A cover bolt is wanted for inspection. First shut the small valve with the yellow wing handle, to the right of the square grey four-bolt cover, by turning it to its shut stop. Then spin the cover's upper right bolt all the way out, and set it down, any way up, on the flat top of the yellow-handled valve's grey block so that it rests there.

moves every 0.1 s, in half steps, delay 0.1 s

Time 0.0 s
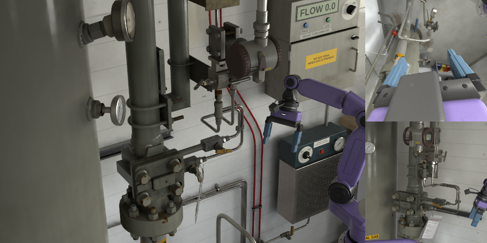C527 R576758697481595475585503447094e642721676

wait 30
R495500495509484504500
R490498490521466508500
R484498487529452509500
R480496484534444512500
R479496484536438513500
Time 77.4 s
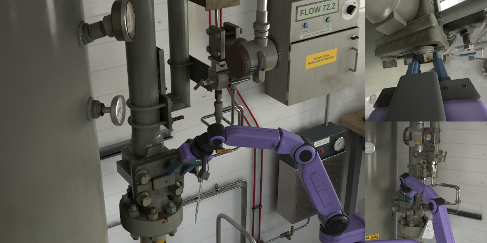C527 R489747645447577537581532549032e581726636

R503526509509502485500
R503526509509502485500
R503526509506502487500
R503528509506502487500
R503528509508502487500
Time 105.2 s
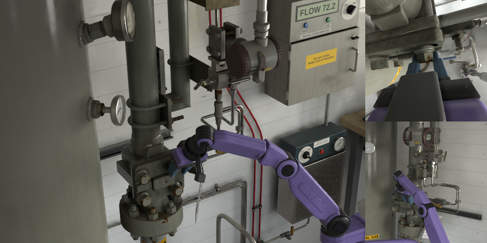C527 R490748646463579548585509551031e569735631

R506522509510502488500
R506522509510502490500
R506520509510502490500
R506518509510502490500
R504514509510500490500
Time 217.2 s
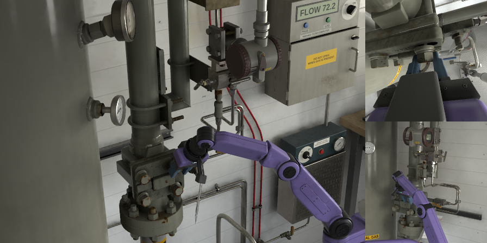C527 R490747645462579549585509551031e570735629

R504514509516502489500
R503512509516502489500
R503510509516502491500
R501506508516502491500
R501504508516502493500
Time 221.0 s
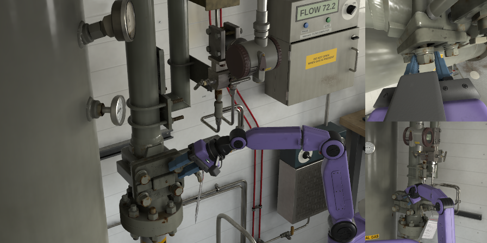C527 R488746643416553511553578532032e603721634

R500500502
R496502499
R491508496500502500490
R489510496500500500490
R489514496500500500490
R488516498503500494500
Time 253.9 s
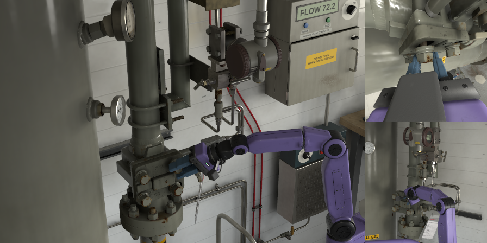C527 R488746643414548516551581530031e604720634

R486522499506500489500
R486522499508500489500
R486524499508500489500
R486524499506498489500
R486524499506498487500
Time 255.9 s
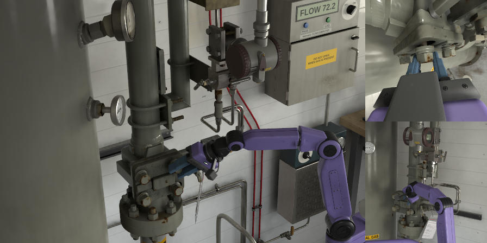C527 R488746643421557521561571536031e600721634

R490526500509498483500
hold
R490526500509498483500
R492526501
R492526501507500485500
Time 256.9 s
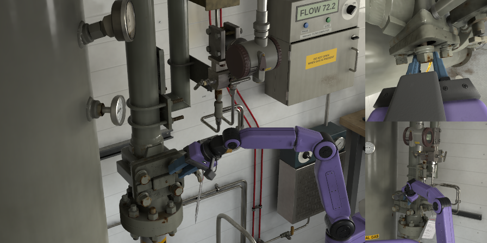C527 R488747644426563524567563540031e597722634

R494524501506500487500
R494524501506500487500
R493522503506500487500
R495518503507500485500
R497516504509500483500
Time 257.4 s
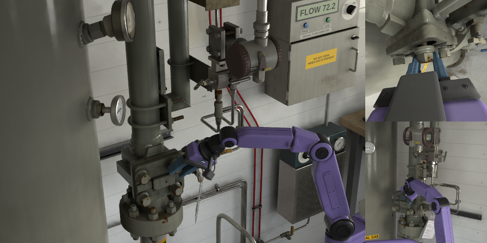C527 R489747644432568527572555543031e593723634

R497514506507500485500
R497512506504500491500
hold
R495510505500500498500
hold
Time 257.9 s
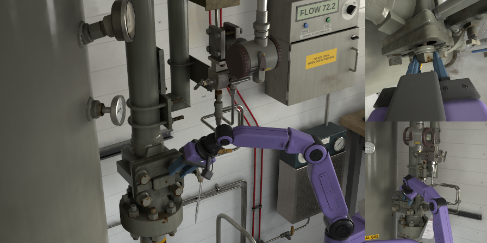C527 R489747644437572529575548545031e590724633

hold
R495512505503500494500
R497514506508500489500
R499516506509500483500
R499518506512500480500
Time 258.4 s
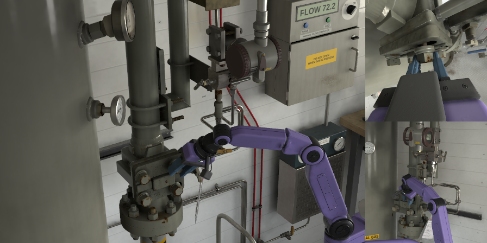C527 R489747644441574532578543546031e588725633

R499518506509500481500
R501520506509500485500
R499520506506500487500
R499522506506500489500
R501522506506500489500
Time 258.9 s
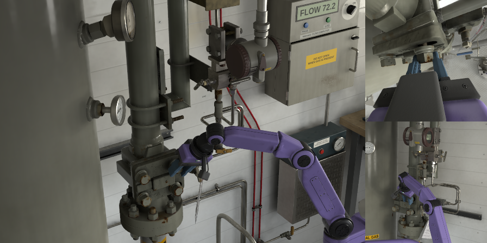C527 R490747644449578537582530549031e581728632

R501524506506500489500
R501524506506500489500
R501526506506500489500
R501526506506500489500
R501526506506500487500
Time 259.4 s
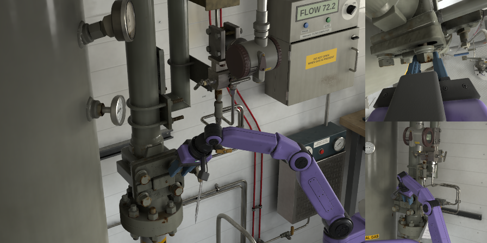C527 R490747644452578539583526549031e579729632

R503526507
R503526507504500487500
R503526507506500487500
R503526507507500485500
R503526507507500485500
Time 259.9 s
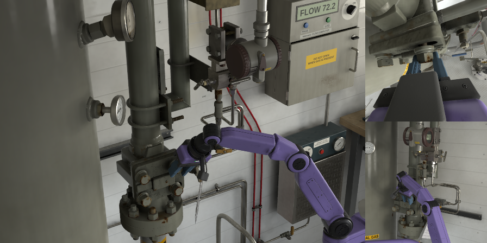C527 R490747644454579540583523550031e577730631

R503526507507500485500
R505526507507500483500
R505526507507500483500
R505526507509500483500
R505526507509500483500
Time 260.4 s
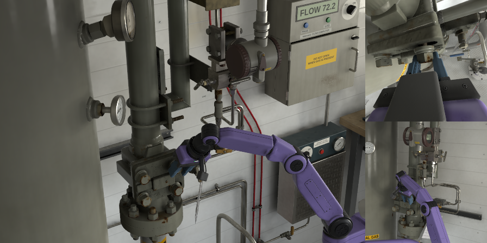C527 R490747644456580542584520550031e575731631

R505526507509500483500
R505526507509500481500
hold
R505526507507500483500
R507526507509500481500
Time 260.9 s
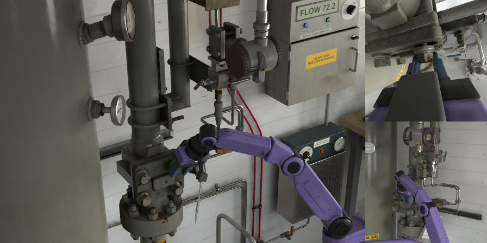C527 R490747645458580543585516551031e573732631

hold
R506524509509502483500
R506524509511502484500
R506524509513502484500
R506524509515502484500
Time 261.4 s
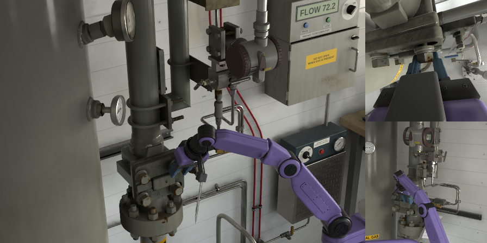C527 R490747645462580546585512551031e570734630

R506522509515502486500
R506522509515502486500
R504520509515502486500
R504518509514502488500
R504516509514502488500
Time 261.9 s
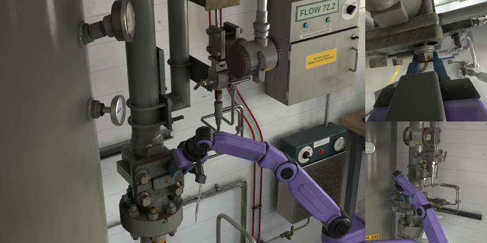C527 R491747645464579550586506551031e568736629

R504514511516502489500
R502512511516502491500
R502510511516500493500
R500508510516500493500
R500504510515500495500
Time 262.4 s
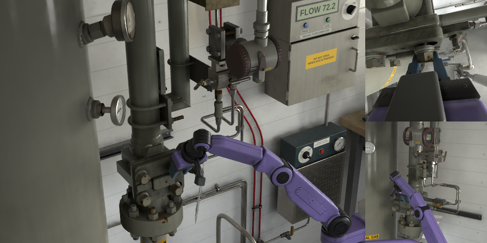C527 R491747645468578554586500551031e565739628

R500502510515500497500
R499502508513500496500
hold
R499502508508500501500
hold
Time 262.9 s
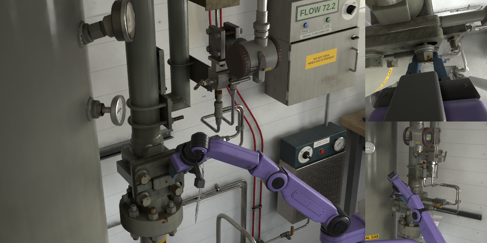C527 R491747645471575559585493551032e562742626

hold
R497500506504502503500
R500498502504502503511
hold
hold
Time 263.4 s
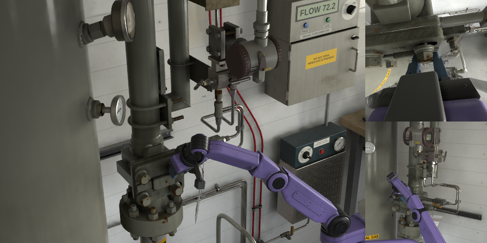C527 R491747645471575560585491551032e562742626

hold
hold
hold
R496498499495500503500
R496498497475498514500
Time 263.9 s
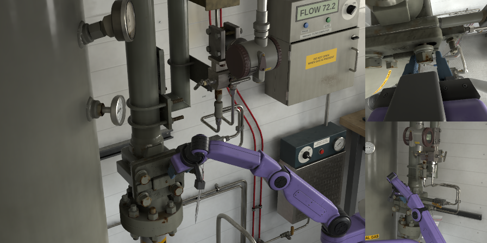C527 R491747645470575560586494551043e563741626

R495496495457498525500
R495494495458498531500e571446525
R494496497467498535500e583450513
R497498495470498539500
R497498495472498542500
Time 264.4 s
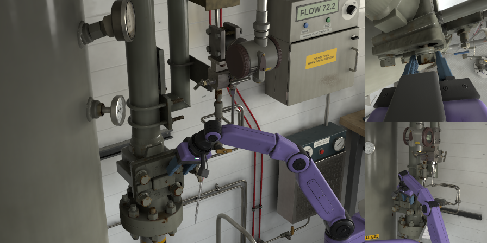C527 R490746645449579534581532549043e578730631

R495498495472498544500
R495496495470498543500
R494496497472498540500
R496498497478498533500
R496500497486498520500
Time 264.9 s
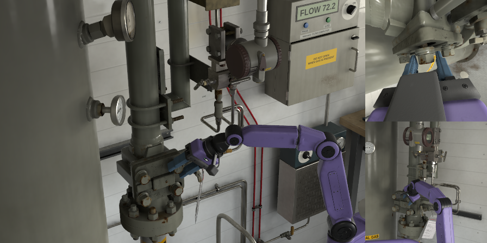C527 R488746644421559514560572535043e600721634

hold
R500500500500500502500
hold
R500500500500500500487
hold
hold
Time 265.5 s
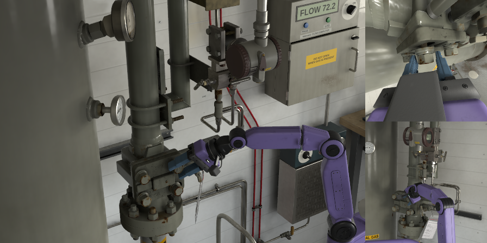C527 R488746643417554511555577532043e603721634

hold
hold
R496502501
R490508498502500500490
R488510498502500500490
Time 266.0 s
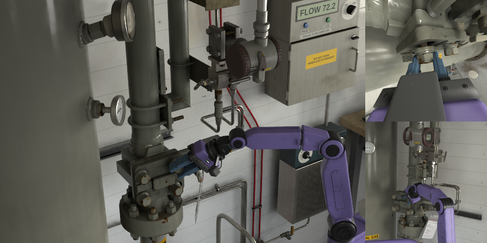C527 R488746643417554511555577532031e603721634

R488514498500500500490
R488516498502500498500
R488518498503500494500
R488520498506498491500
R490520498506498489500
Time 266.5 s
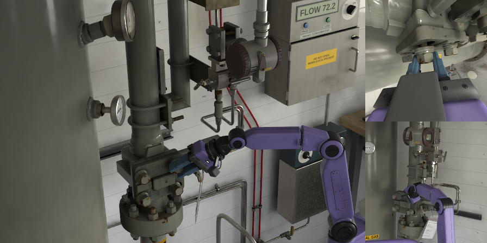C527 R488746643418556513557575534031e602721634

R490520498506498487500
R490522498506498487500
R490522498506498489500
hold
R488524498503498492500
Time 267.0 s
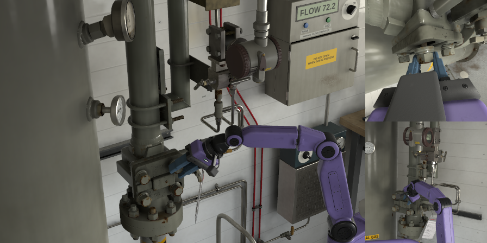C527 R488746643423561515562569537031e599721633

R488524498503500492500
R488524498503498492500
R488526498503498492500
R488526498504498491500
R490528498504498491500
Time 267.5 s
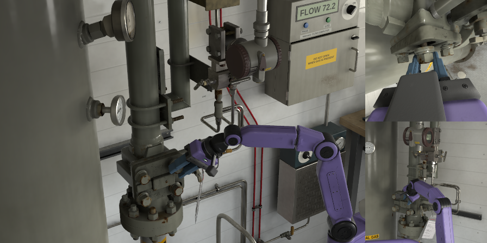C527 R489746643424563517564567538031e598722633

R490528498504500491500
R490528498504500491500
R490528498504498489500
R490528498504498489500
R490528498504500489500
